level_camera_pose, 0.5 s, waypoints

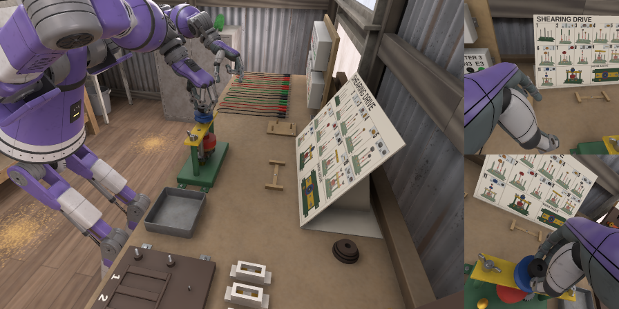R -87 331 711, -1 100 1, 89 1 -45, 25, tips 14 27 124, 23 68 125, 6 66 125, -10 40 60. L -10 317 905, -1 82 -57, -100 0 2, 41, tips 15 -8 124, 15 -85 125, 7 -44 74, -10 -40 66. Base. Camera 529, 0 58 82, 100 0 0
R478583428499600501589501455025t500500500i500500500m500500500r500500500 L497579476499582443400500502041t500500500i500500500m500500500r500500500 B500500500

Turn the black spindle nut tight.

R479583428499600500513501401025t500499500i500501500m500501500r500500499 L498579476499582443400500502042i500499500m500500499
